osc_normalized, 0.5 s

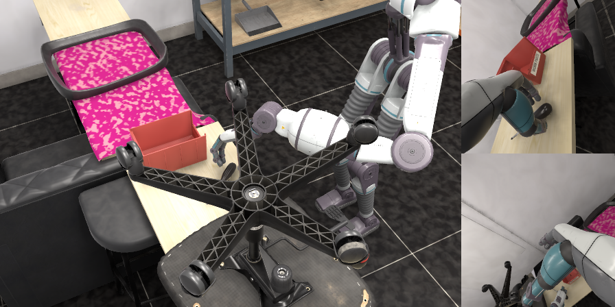R 548 -176 730, 40 85 -33, 83 -49 -25, 119, tips 21 -14 152, 30 130 154, 6 130 155. L 668 94 45, 24 19 -95, -61 79 1, 50, tips 22 -23 153, 30 -93 155, 6 -93 154. Camera 1181 1247 1388, -28 -64 -72, -90 43 -3

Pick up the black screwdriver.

[0.000, 0.000, 0.000, 0.000, 0.000, 0.000, -1.00, 0.000, 0.000, 0.000, 0.000, 0.000, 0.000, 0.000, 0.000, 0.000, 0.036, 0.019, -0.133, 0.000, 0.000, 0.000, 0.17, 0.000, 0.000, 0.000, 0.000, 0.000, 0.000, 0.000, 0.000, 0.000]
